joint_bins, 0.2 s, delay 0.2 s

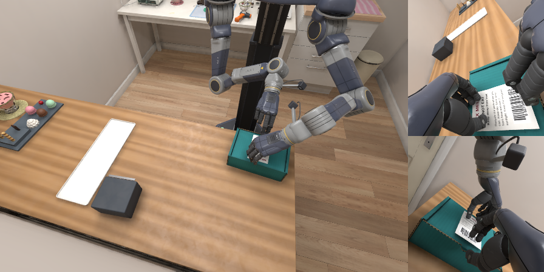R joints -32 26 -38 102 -39 -95 56, 418 101 105, 37 1 -93, 93 1 37, 22, tips 15 28 124, 23 66 126, 6 65 125, -10 41 66, -21 39 60. L joints 37 61 -66 81 78 -75 -38, 535 102 90, 1 -1 -100, -35 94 -1, 27, tips 16 -27 124, 21 -69 125, 4 -69 125, -12 -70 122, -28 -72 109. Torso joints 589. Base. Camera 949 41 712, -55 -21 -81, -34 94 -1

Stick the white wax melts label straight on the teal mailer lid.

150 113 135 164 155 134 83 59 128 128 128 128 128 128 128 128 128 128 128 128 128 128 128 128 128 128 128 128 128 128 84 127 129 128 129 128 128 128 128 128 128 128 128 128 128 128 128 128 128 128
